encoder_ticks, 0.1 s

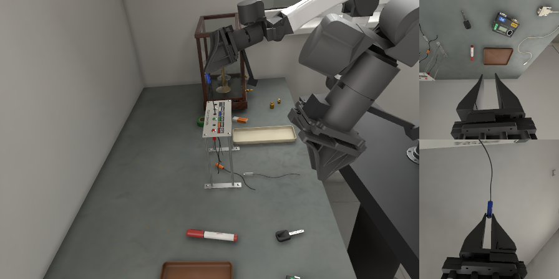R joints 2 -5 119 -17 68 20, 523 -206 1112, 91 40 -11, -34 86 39, 12. L joints 15 -4 84 71 97 13, 368 230 1090, 50 0 -87, 0 100 -1, 25. Camera 554 592 1445, -1 -81 -58, -99 9 -11
2072,1991,3397,1856,2824,2279,12,2217,2005,3004,2852,3153,2199,25

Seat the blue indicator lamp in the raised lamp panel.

2098,1990,3443,1831,2872,2205,9,2217,2005,3004,2852,3153,2199,25
